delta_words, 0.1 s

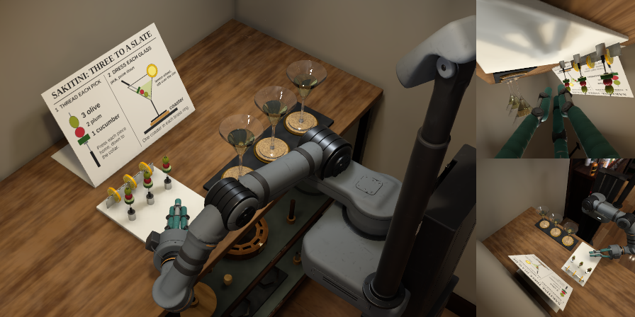R -139 1274 1030, -4 23 97, -88 46 -15, 17. Camera 1369, 1 73 69, 100 -1 0

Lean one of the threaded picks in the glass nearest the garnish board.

R left 30 down 8 near 4 tipaway 1 cw 2 tipleft 23
